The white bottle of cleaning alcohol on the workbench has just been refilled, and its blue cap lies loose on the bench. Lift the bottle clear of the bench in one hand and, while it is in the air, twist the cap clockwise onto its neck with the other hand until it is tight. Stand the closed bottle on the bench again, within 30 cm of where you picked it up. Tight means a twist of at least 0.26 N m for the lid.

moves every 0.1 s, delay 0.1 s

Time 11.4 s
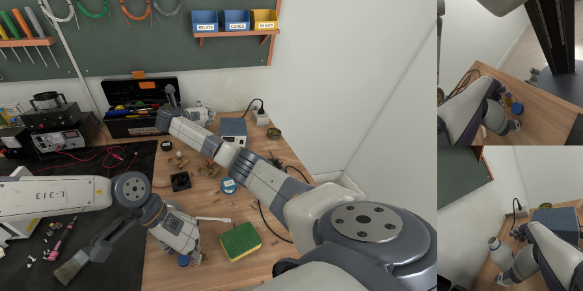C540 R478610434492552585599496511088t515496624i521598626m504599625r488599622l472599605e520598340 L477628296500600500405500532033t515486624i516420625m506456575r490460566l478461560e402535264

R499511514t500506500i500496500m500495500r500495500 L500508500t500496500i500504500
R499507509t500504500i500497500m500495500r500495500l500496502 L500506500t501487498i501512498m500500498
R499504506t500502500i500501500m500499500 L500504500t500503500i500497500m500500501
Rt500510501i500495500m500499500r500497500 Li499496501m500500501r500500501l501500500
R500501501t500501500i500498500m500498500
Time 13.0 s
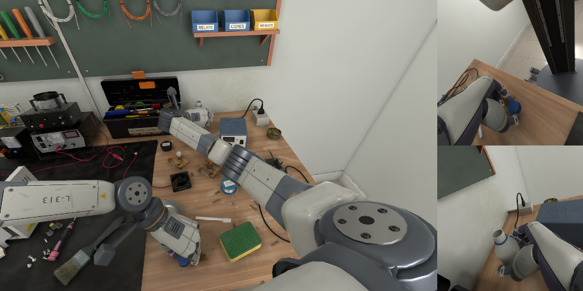C540 R477614440492552585599497511052t515513625i521581626m504579625r488579622l473581609e515596340 L477631296500600500405500532015t515475624i515433625m506456574r490460566l479461559e402538265

Rt500504500i500495500m500495500r500495500l500496500 Lt500495499i501507498r500500499
Rt500499500i500495500m499500500r500495500l500496500 Lt501482495i503519494m500500497r500500497l500500498
Ri500494500m500501500r500495500l500496500 Lt503472490i505527489
Rt500502500i500499500m500499500l500496500 Lt503470489i504527488m500500497r500500497l501500497
Rt501519497i500493499m500494499 Lt504470489i500529487m500500497r500500497
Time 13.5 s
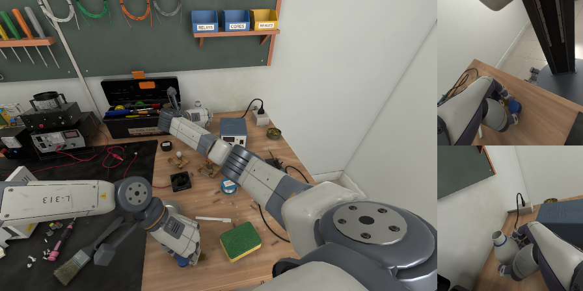C540 R477614440492552585599496511049t515513625i521576626m504577626r488573622l473575609e515596340 L477631296500600500405500532011t515473624i520437625m506456572r490460564l479461558e402538265

Rt502536491i500485496m500490497r500497499 Lt509472489i493528486m500500497r500500497l501499498
Rt503544485i499478494m500488496r500494499 Lt513471489i498530486m500500497r500500497l500500498
Lt513469488m500500497r500500497l500500498
Rt502542485i499476493m501486496l500497500 Lt509467486i504530486m500500497l500500498
Rr501493498 Lt504467486m500500497r500499497l500499498
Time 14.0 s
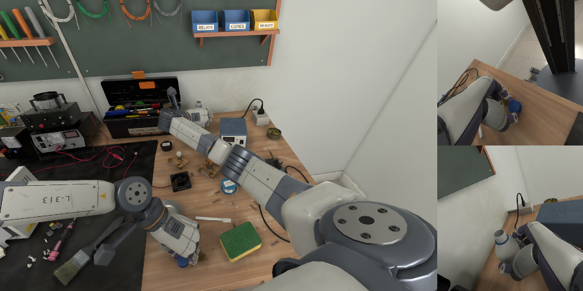C540 R477614440492552585599496511042t517518624i521575625m503575625r487572622l473573609e515595340 L477631296500600500405500532011t518472624i515437625m506456568r490460560l479460554e402538265

hold
Lt499468487m500499497l500499498
hold
Lt499476491i504523491r500499499
Lt500491498i501508498m500501501r500499500l500500501
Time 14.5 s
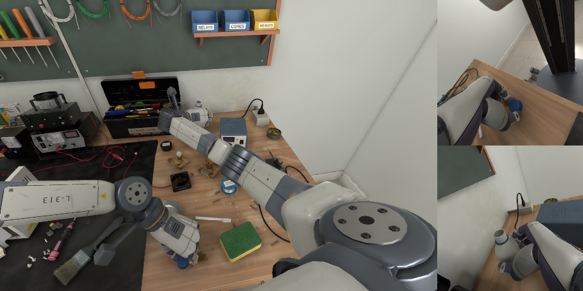C540 R477614440492552585599496511042t517518624i521574625m504574625r488571621l473570609e515595340 L477631296500600500405500532010t520472624i515437625m506455563r490460557l478459551e402538265

Lt501501500i500499500r500500501
Lt501503500i500497500r500501501
Rt500542485 Lt501505500i500496500m500500501
Lt497508500i500492500m500500502r500500503l501502502
Lt496506500m500500506r500500504l501501504
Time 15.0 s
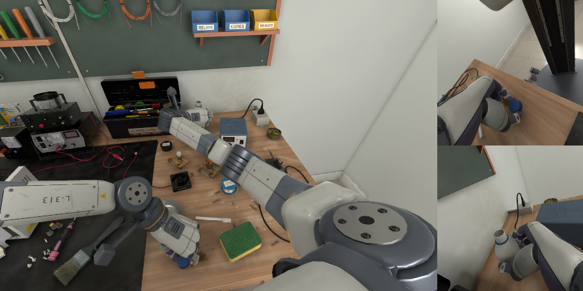C540 R477614440492552585599496511042t517518624i521574625m504574625r488571621l473570609e515596340 L477631296500600500405500532015t521475624i515433625m506456564r491460558l478459552e402538265

Lt495503500m500501507l500501503
Lm500500506l500500502
Lm500500504r500500502l500500502
Lm500499503
Lr500500502l500500502
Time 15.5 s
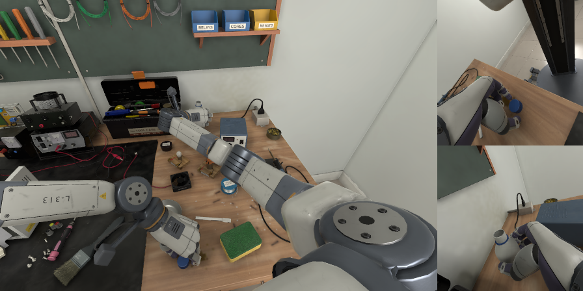C540 R477614440492552585599496511042t517517624i521574625m504574625r488571621l473570609e515595340 L477631296500600500405500532024t516480624i515426625m506457573r491460563l478460557e402538265

Rt499542485i500477494m501487497 Lm500500501r499500502l500500502
hold
L500500499r500500502
L499501496
L499502496t499495500i500505500
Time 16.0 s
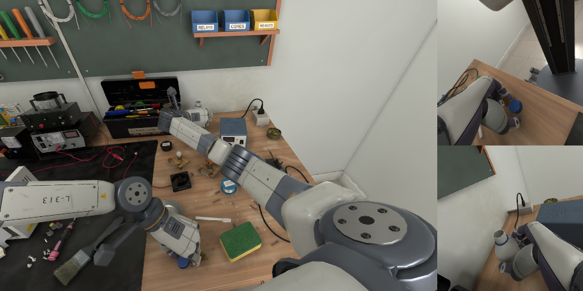C540 R477614440492552585599497511042t516517624i522574625m504575625r488572621l473570609e515595340 L477631296500600500405500532024t516480624i515426625m506457574r490460565l478460559e402538265

hold
L500501499i500505500
Lt500496500i500505500
Li500505500
L500500500t500496500i500505500
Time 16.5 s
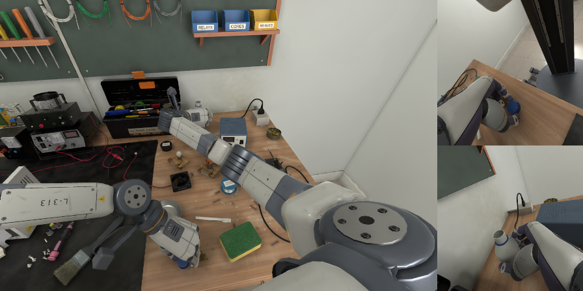C540 R477614440492552585599497511042t516517624i522574625m504575625r488572621l473570609e515595340 L477631295500600500405500532015t515475624i515432625m506457574r490460566l478460559e402538265

Lt500496500i500506500
Lt501493499i501508498
Lt502478493i504523492m500500497r500500498l501500498
Lt504464484i507535482r500500497
Lt505461481i507537480m500500497l501500497
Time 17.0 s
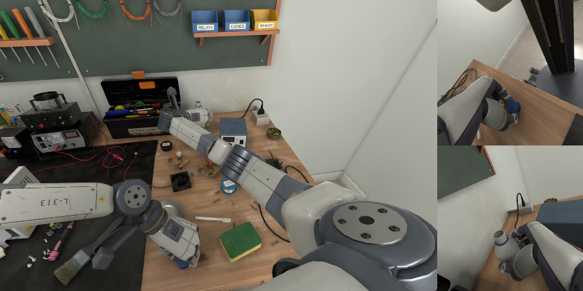C540 R477614440492552585599496511042t516517624i522574625m504575625r488572621l473570609e515595340 L477631295500600500405500532011t515472624i516435625m506457572r490460565l479460558e402538265

Lt505460481i507539479m500500497r500500497
Lm500500497r500500497l500500498
Lm500500497r500500497l500500498
Li507538480m500500497r500500497l500499498
R500500500
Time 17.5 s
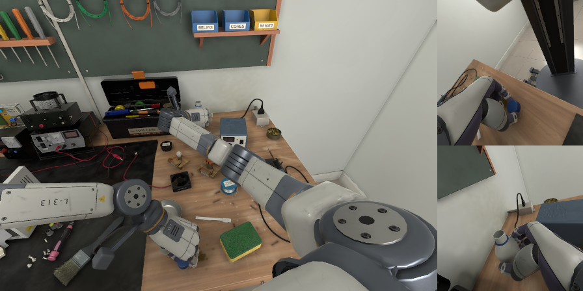C540 R477614440492552585599497511042t516517624i522574625m504575625r488572621l473570609e515595340 L477631295500600500405500532010t515471624i516436625m507457568r491460560l479460555e402538265

R500497500 L500499500m500500497r500499497l500499498
R500494500 L500497500
R499487499500499500500 L500493500500499500500
R499480497500498500500 L500490500500498500500m500499498r499499499l500499498
R497472492500496500500 L500485500500497500500
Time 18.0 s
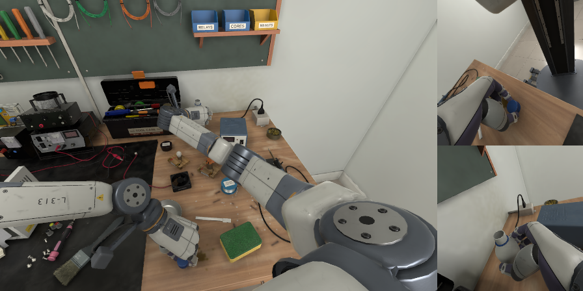C540 R477611440491552585599496512042t515517624i522574625m504575625r488572622l473570609e515595340 L477630295500600500405500531010t515471624i516436625m507456564r491459557l479459552e402537264

R496468487501493500500e519501505 L499481500500496500500
R492467480500489500500e524504504 L498476500500494500500m500499499r500498499
R490468472500486500500e528506503 L496473500500493499500
R487474464500483500500 L493469500500492499500
R485481459500481499500 L489467501500491500500
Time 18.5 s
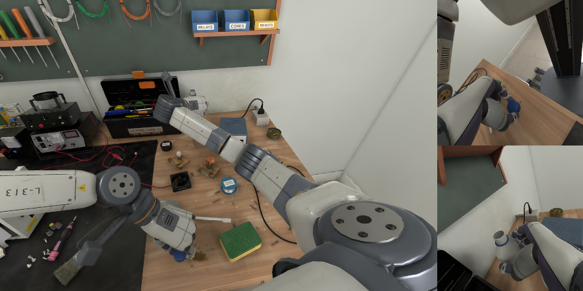C540 R473596430477552582596497529042t515517624i522574625m504575625r488572622l473570609e525596342 L476618295501600500402501522011t515471624i516436625m507455562r490457556l478458551e399529260

R482489454500480499500 L486466502500490500500
R481495451500480500500e524513494 L484465502500489500500
R479500449500479500500t503542485i498477494m500486496r501493498e523512494 L481465502499488500500
R479501448500479500500e520510494 L478466502499488500500
R478502448500479500500e517510493 L476467503500488500500
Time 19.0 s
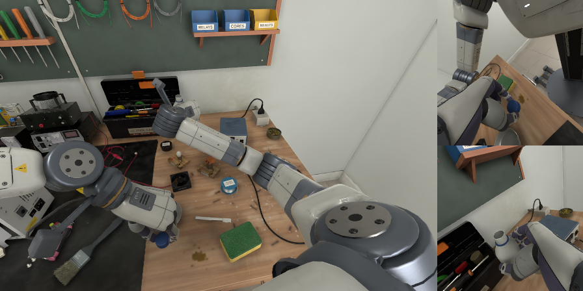C540 R462592406451552570580496560042t515518624i521574625m504575625r488572622l473570609e537602340 L468601296501600500400501503011t515471624i516436625m507455562r490457556l478458551e394517248

R478502449500479500500e514508493 L475467503500488500500
R478502449499479499500e512508494 L474468502500488500500
R479502449499479499500e509507495 L474469502500488501500
R479502449500479500500e507506495 L473471502500487501500
R478502449500479500500e505505496 L471473501500487500500
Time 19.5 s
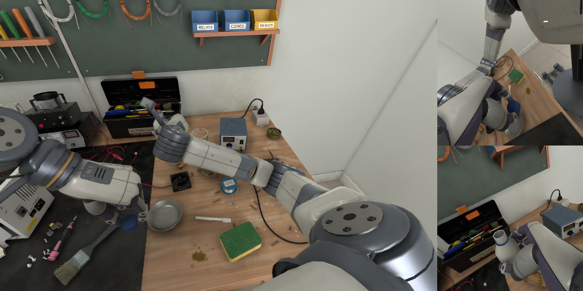C540 R451593379430553548554495584042t515518624i521574625m504575625r488572621l473570609e544607337 L455585297500600500402500483011t515471624i516436625m507455562r490457556l478458551e390509233

R478501449500479500500e502504496 L469475501500487500500
R477501449499479500500e500505496 L468477500499486500500
R478502449499479500500e498505496 L467479500500486500500
R478502450500479499500e496504498 L466482499500486500500
R477501449500479499500e493503499 L466485498500487500500
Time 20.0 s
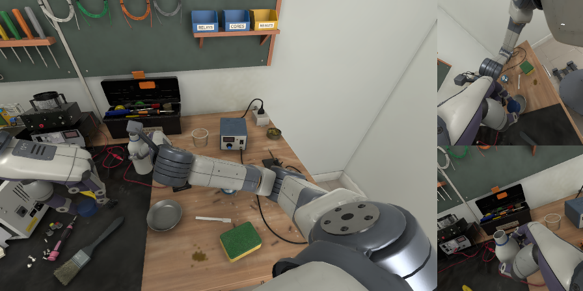C540 R439594353418554520521496598042t515518624i521574625m504575625r488572621l473570609e544609335 L439573297501600500408501460011t515471624i516436625m507455562r490457556l478458551e387504219

R477500449500479500500e491503498 L467488498500487501500
R477501450499479500500e489503498 L469492499500488501500
R477502450500479500500e487503498 L472495500500489500500
R477501450500479500500e484502498 L475500500500491500500e493506489
R477501450500479500500e482502498 L478504500500492500500e491511491
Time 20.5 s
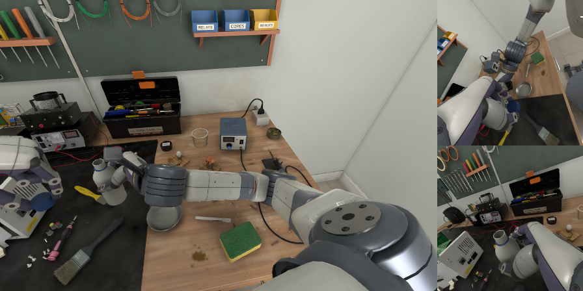C540 R427595326417554490485496599042t515518624i521574625m504575625r488572621l473570609e539611334 L424569297501600501419501441011t515471624i516436625m507455562r490457556l478458551e386503208

R477501451499480499500e480501498 L482507500500494501500e491511494
R478502453499480499500e479500498 L486509501500496501500e492511497
R481501459500483500500e481499498 L490508501500497500500e492510498
R485501468500486500500 L492508501500498500500e493510499
R489500477500490500500 L495506500500498500500
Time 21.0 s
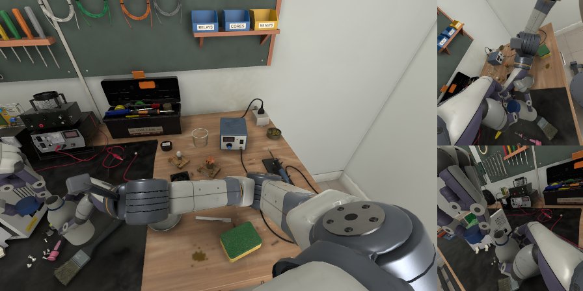C540 R417596302425555464454496589042t515518624i521574625m504575625r488572621l473570609e529612332 L416572297500600500424501435011t515471624i516436625m507455562r490457556l478458551e381508205

R493500485500494500500 L496504500
R497500493500497500500 L499502500
hold
hold
hold
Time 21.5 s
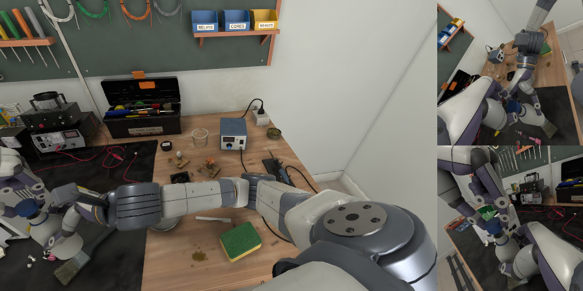C540 R414596297428555457447497585042t515518624i521574625m504575625r488572621l473570609e526611332 L415574297500600500425500434011t515471624i516436625m507455562r490457556l478458551e380510205

hold
L499501500
L499502501499500501500
L499504501498500501500t506460480
L500505501
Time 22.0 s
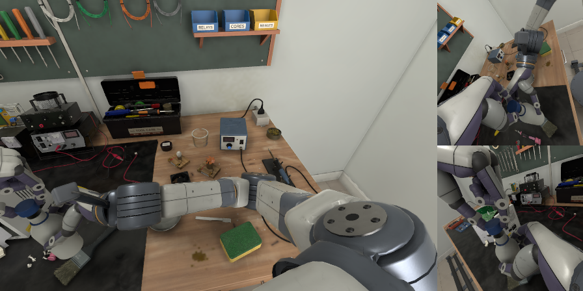C540 R414596297428555458447496585042t515518624i521574625m504575625r488572621l473570609e526611332 L415574297499600500425499434011t515471624i516436625m507455562r490457556l478458551e380510205

L500506500
L500505500
L500505499
L500505500
L500506500
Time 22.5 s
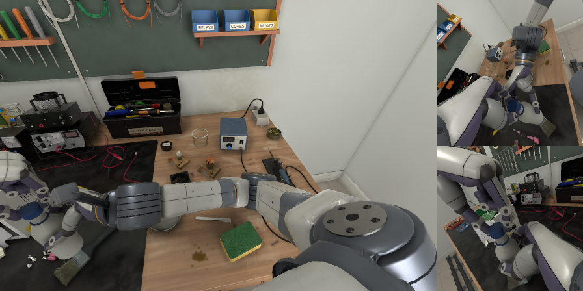C540 R414596297428555458447496585042t515518624i521574625m504575625r488572621l473570609e526611332 L415577297499600499425499434011t516471624i516435625m507455562r490457556l478458551e380510207

L500506500
L500505500
L500505500
L500504500
hold
